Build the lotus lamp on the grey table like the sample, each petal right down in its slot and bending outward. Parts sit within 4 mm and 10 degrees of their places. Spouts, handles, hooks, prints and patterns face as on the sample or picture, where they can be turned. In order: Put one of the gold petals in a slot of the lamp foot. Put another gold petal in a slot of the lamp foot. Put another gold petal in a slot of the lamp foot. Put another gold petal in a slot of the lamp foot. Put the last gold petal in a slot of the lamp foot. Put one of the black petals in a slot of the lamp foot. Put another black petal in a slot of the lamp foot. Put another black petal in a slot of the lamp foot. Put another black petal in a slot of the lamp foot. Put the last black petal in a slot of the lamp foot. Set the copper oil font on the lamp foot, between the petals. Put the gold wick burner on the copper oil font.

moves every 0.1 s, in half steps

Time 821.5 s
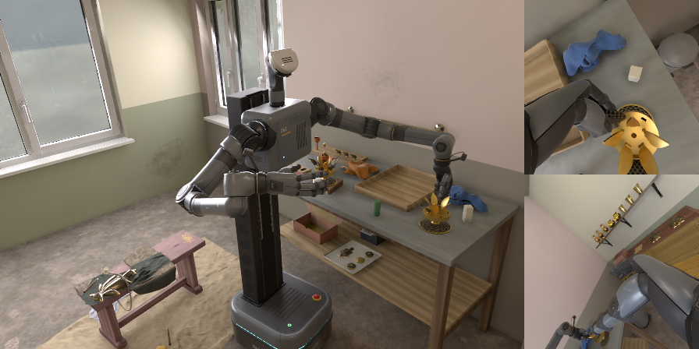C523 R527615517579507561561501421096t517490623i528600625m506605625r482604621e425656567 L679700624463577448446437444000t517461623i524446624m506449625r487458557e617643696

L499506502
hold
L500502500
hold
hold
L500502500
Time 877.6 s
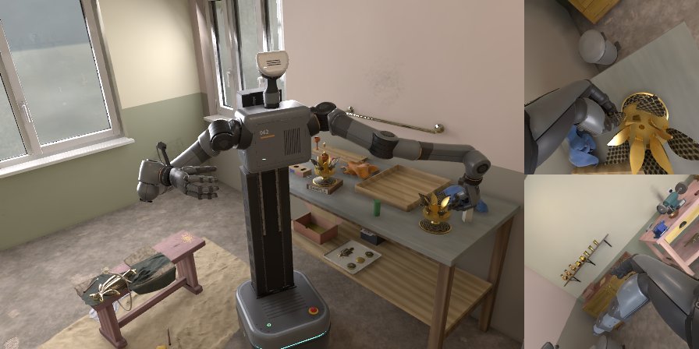C523 R454615522599507512512501401096t517490623i528600625m506605625r482604621e392657617 L683702604456570556436431535000t516460623i524446624m506448625r486457556e605628596

hold
hold
hold
hold
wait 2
Lt501488496i500506498m500506497
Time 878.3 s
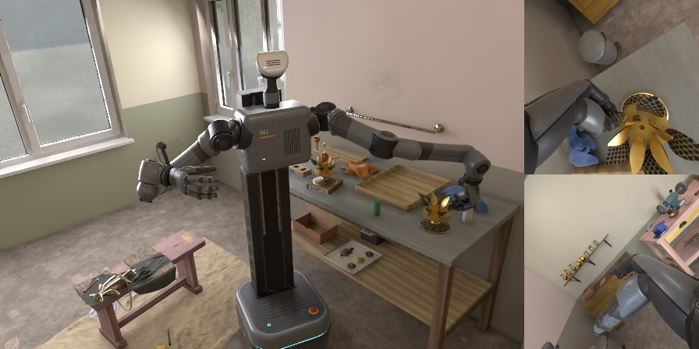C523 R454615522599506512512501401096t517490623i528600625m506605625r482604621e392657617 L683702604456570556436432535000t516460623i524446624m506448624r486457556e605628596

L499500502t500501500i500501500m500501500
Li500499500m500499500
Lt500501500i500498500m500498500
Lt500501500i500497500m500497500
Lt500502500i500497500m500497500
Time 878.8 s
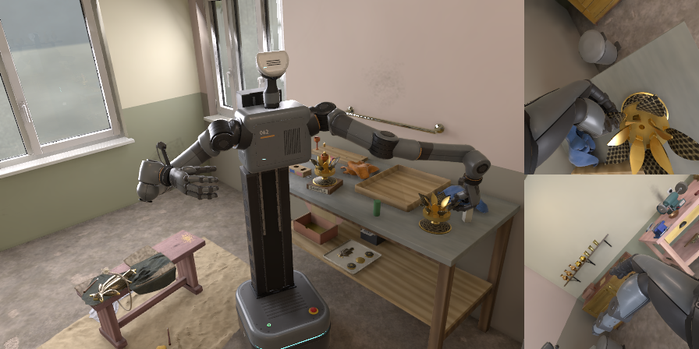C523 R454615522599507512512501401096t517490623i528600625m506605625r482604621e392657617 L683702605456570556436431535002t516463624i524443624m506445625r486457556e605628596

Lt500509500i501492500m500490500r500501504
Lt500510500i501490501m500488500r500501505
Lr500500506
Li500496500r500501505
Lr500501505
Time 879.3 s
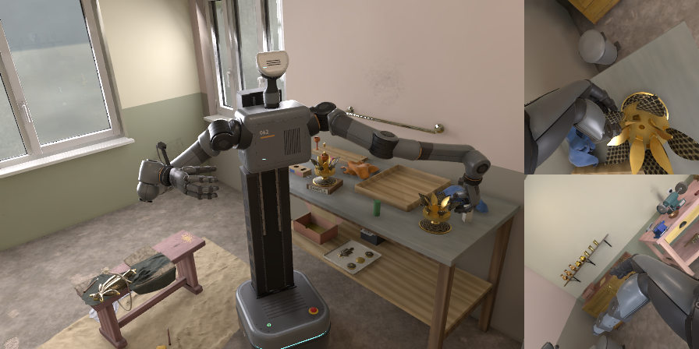C523 R454615522599507512512501401096t517490623i528600625m506605625r482604621e392657617 L683703605456570556436431535023t516473624i525433625m506433625r487459563e605628596

L501498498t501501500r500502504
L505496497
L510490494
L521482493
L529472491
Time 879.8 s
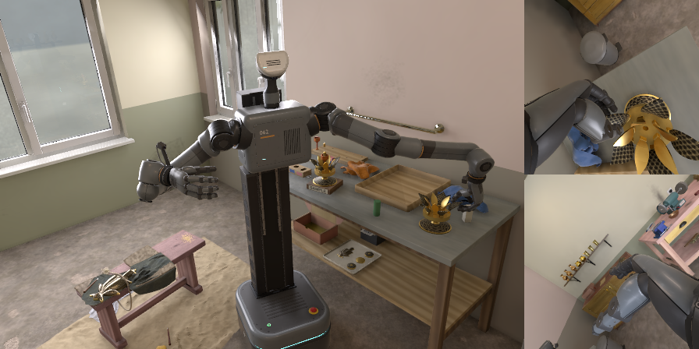C523 R454615522599507512512501401096t517490623i528600625m506605625r482604621e392657617 L686699603456570556436431535024t517474624i525433625m506433625r487460566e607628598

L532458490
L532446490
L525428492
L514412495t500502500i500497500m500497500
L499398498t500508500i501492500m500492500
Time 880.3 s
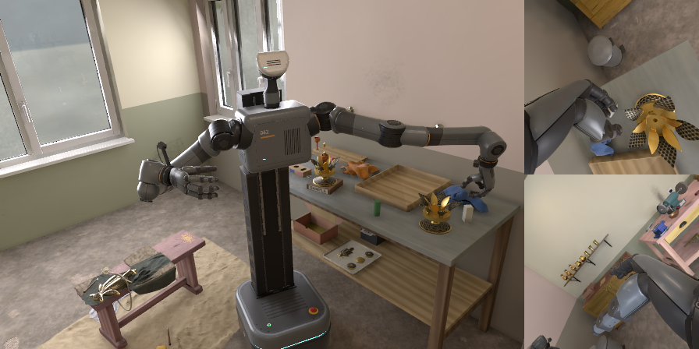C523 R455615522599507512512501401096t517490623i528600625m506605625r482604621e392657617 L692684601456570556436432535025t517474624i525433625m506432625r487460566e613620603

L484396498t500513500i501487500m500487500
L459410499t500515500i501486500m500485500
L433432502i501490500
L406454501
L386470500
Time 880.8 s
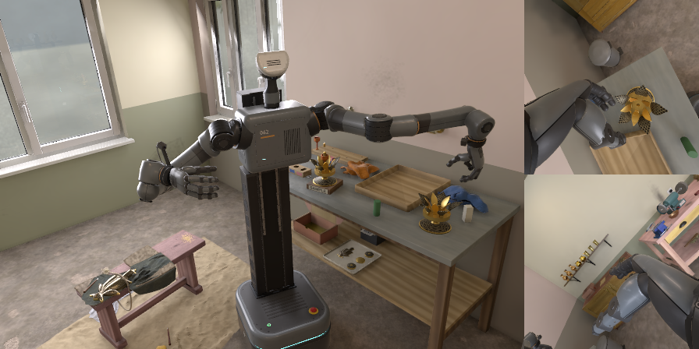C523 R454615522599507512512501401096t517490623i528600625m506605625r482604621e392657617 L675662601456570556436432536058t517490624i527416625m506415625r487460566e597609589

L377476501e381474444
L379480504
L387484504
L404488503
L434492500
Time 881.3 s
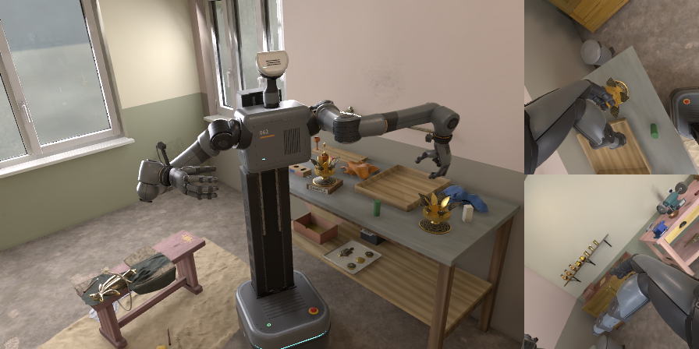C523 R454615522599506512512501401096t517490623i528600625m506605625r482604621e392656617 L646657602457570557436432536059t517491624i527416625m506415625r487460566e567604578

L460496501e463484498
L481500501500500500500e481478501
Le494492500
hold
hold
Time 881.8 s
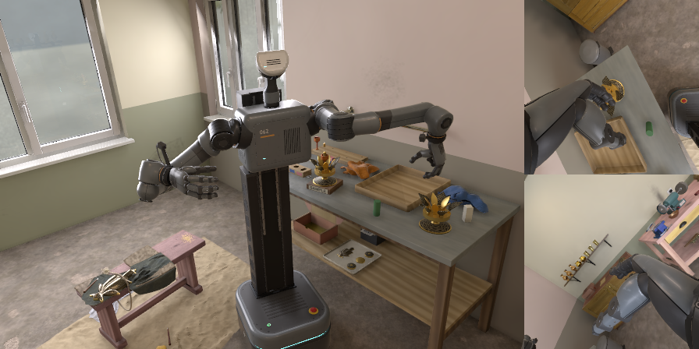C523 R454615522599507512512501401096t517490623i528600625m506605625r482604621e392656617 L643657602457570557436432536059t517491624i527416625m506415625r487460566e561602578

hold
hold
hold
L500502500
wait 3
B500500502
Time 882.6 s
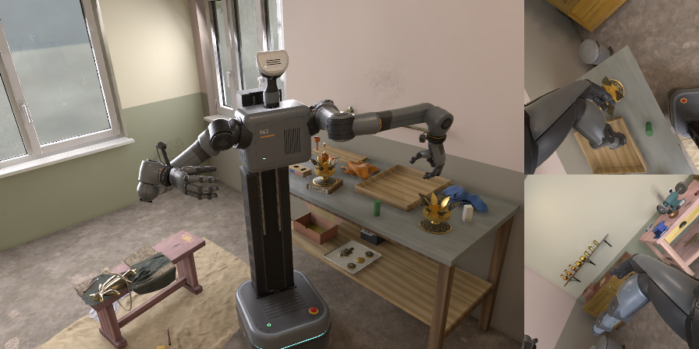C523 R454615522599507512512501401096t517490623i528600625m506605625r482604621e392656617 L643657602457570557436432536059t517491624i527416625m506415625r487460566e561602578

B500500509
B500500518
B500500529
R504500499 B500500538
L501500502 B500500547
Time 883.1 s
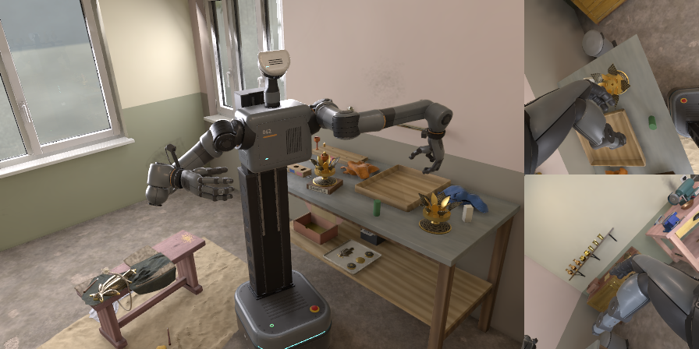C523 R464616519598506520520501402096t517490623i528600625m506605625r482604621e395656609 L646657613452570553434432531059t517491624i527416625m506415625r487460566e567602583

L501500502 B500500554
R502498501 L501500502 B500500560
B500500566
L501500502 B500500572
R501500502 B500500576
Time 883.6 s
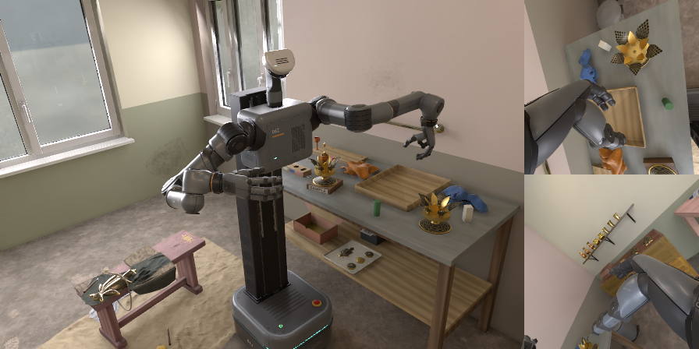C523 R501615514589506544544501410096t517490623i528600625m506605625r482604621e408656586 L652657652440570539428432512059t517491624i527416625m506415625r487460566e582602600

R501500502 B500500579
L499500502 B500500581
L499500502500498500500 B500500583
B500500583
B500500582
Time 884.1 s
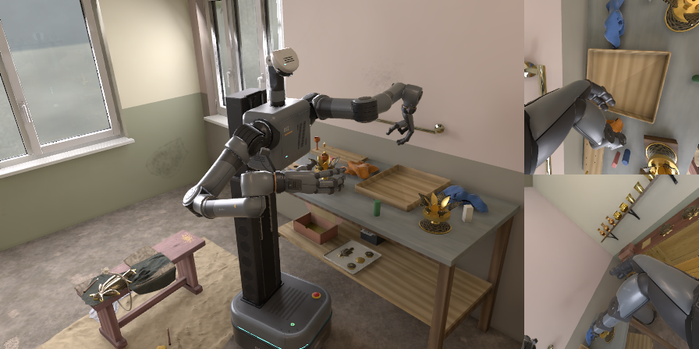C523 R543615521572507569569501428096t517490623i528600625m506605625r482604621e433656561 L645657698431570519428432489059t517491624i527416625m506415625r487460566e594602627

B500500579
B500500575
B500500570
L499498498 B500500565
B500500559
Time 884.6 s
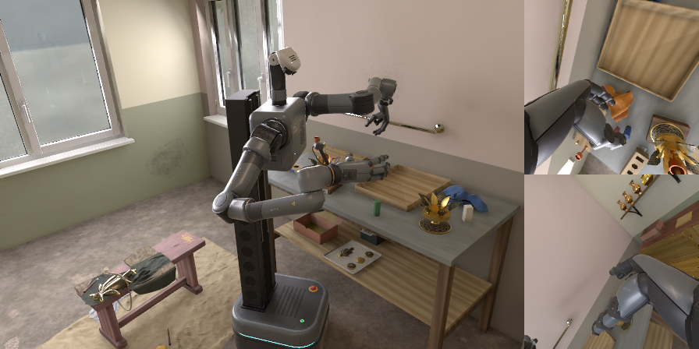C523 R577615537551507586586501449096t517490623i528600625m506605625r482604621e461656547 L628657735429570500433432471059t517491624i527416625m506415625r487460566e598602654

B500500551
L500500500 B500500542
R499500498 L501500498 B500500534
R497500497 L501500498500502500500 B500500526
L501500498 B500500516
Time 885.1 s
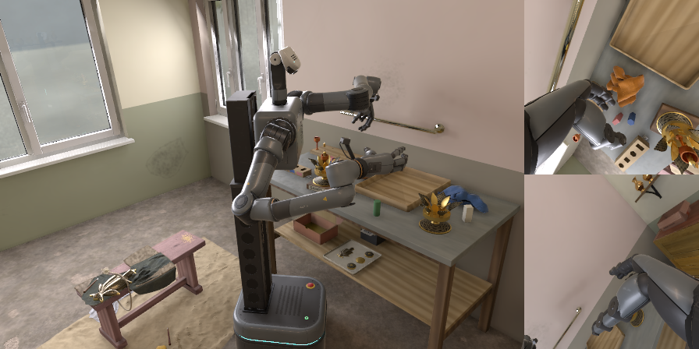C523 R592615549539507592592501461096t517490623i528600625m506605625r482604621e477656542 L616657752429570490437432462059t517491624i527416625m506415625r487460566e596602669

L501500498 B500500506
R499500498
L501498498
hold
hold
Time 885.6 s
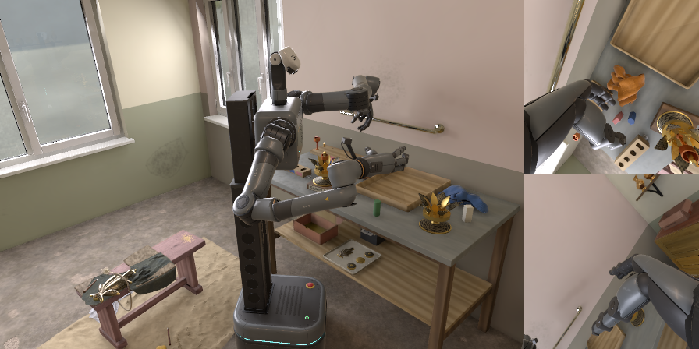C523 R592615549538506592592501462096t517490623i528600625m506605625r482604621e479656542 L616657752429570490438432462059t517491624i527416625m506415625r487460566e596602670

hold
L494500507501500504500
L484502514503498511500
L469500529509496519500
L453498543512494526500
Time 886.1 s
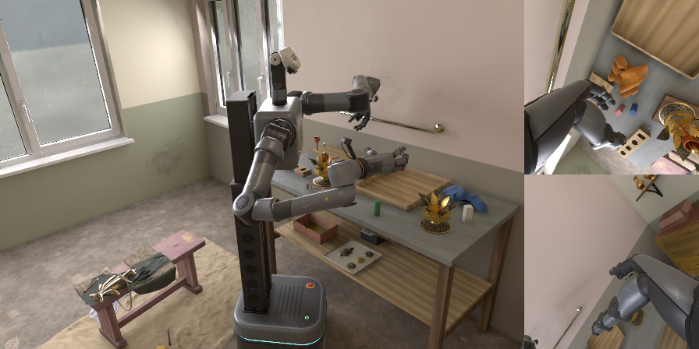C523 R592615549538506592592501462096t517490623i528600625m506605625r482604621e478656542 L611657756422563492446427458059t517491624i527416625m506415625r487460566e597604671

L438494553514492531500
L429488561517492536500
L424480564518490540500
L423476560518488540500e513530535
L439478548514490533500e510526532
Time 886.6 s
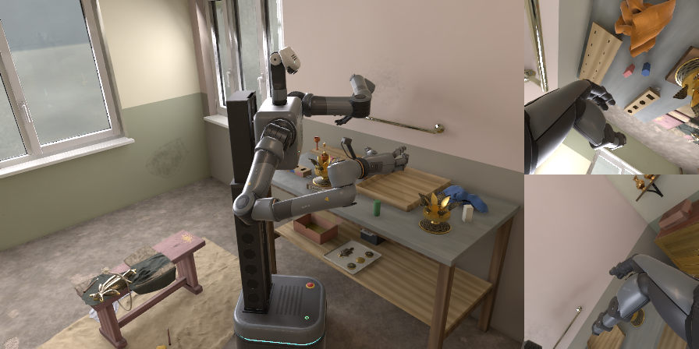C523 R592615549538507592592501462096t517490623i528600625m506605625r482604621e478656542 L591652772407534491477421443059t517491624i527416625m506415625r487460566e601613680

L458484532508494523500e506522522
L479492517505498512500
hold
hold
hold
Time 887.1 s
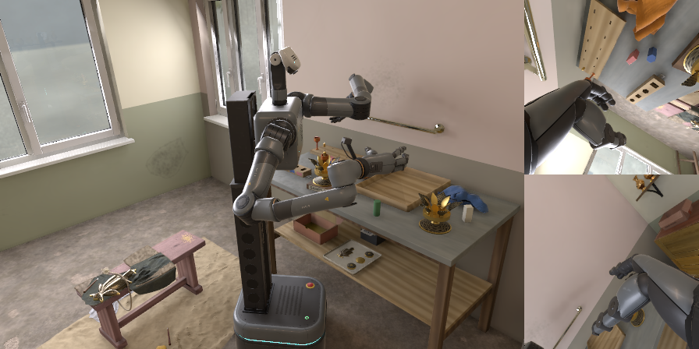C523 R592615549538507592592501462096t517490623i528600625m506605625r482604621e478656542 L587650775404528490484422440059t517491624i527416625m506415625r487460566e602616683

L482490512504496509500
L460476526509492521500
L436458545513486535500
L421440559516482546500
L417428562515480552500e505540574
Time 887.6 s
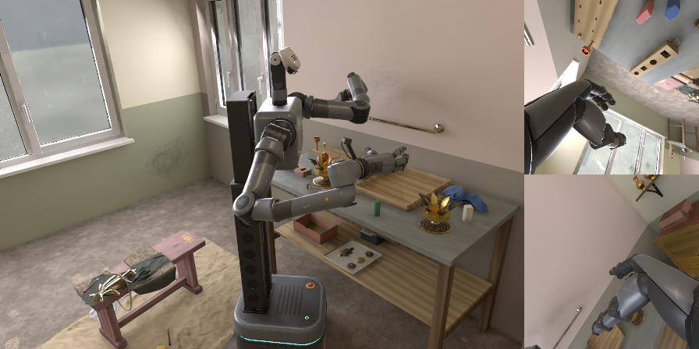C523 R592615549538506592592501462096t517490623i528600625m506605625r482604621e478656542 L574640784402506482508426433059t517491624i527416625m506415625r487460566e603623692

L420422557514480554500e500538577
L428416551515478552500e494538581
L433412546513478551500
L443410542510478553500
L450406540508478552500
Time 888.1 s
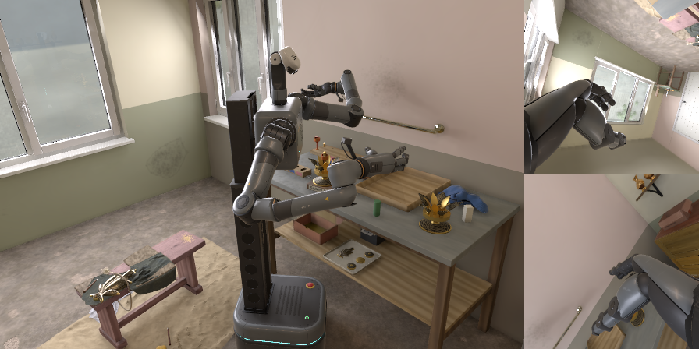C523 R592615549538506592592501462096t517490623i528600625m506605625r482604621e478656542 L554613798418460459557453433059t517491624i527416625m506415625r487460566e601633714

L457406536508476554500
L464408532506476554500e465528584
L474412528504476553500e462522579
L480414526504476553500e454524577
L490420522504474553500e449524573
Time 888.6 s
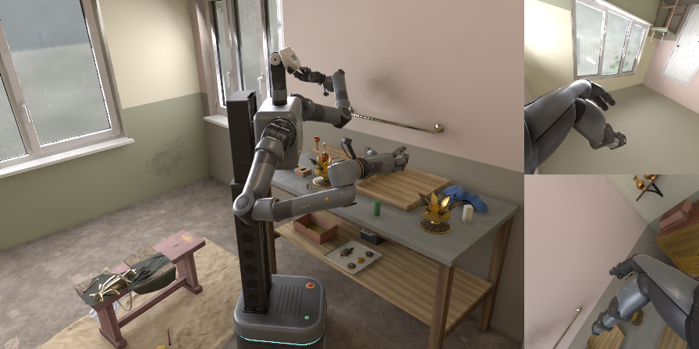C523 R592615549538506592592501462096t517490623i528600625m506605625r482604621e478656542 L547587805458432441585492448059t517491624i527416625m506415625r487460566e590640737

L497426520502474552500
L503436518500476552500
L510442517498476551500
L517452515498474553500
L521462514498474553500
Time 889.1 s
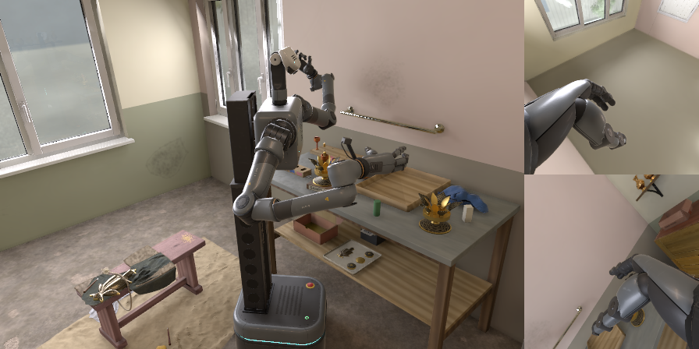C523 R592615549538507592592501462096t517490623i528600625m506605625r482604621e478656542 L551572809503423436589532467059t517491624i527416625m506415625r487460566e575647753

L525472515498474553500
L529482514496476553500e441524527
L534496513496476553500
L538508513498476553500
L541520516497478555500
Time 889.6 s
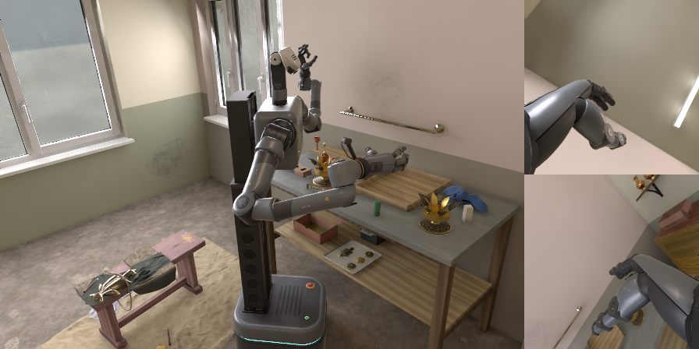C523 R592615549538507592592501462096t517490623i528600625m506605625r482604621e478656542 L563569813558439446565575485059t517491624i527416625m506415625r487460566e557654760

L541532517495478555500
L543544516495478555500
L545554517497478555500e433524502
L545568519499480556500e435520501
L544578520499480556500
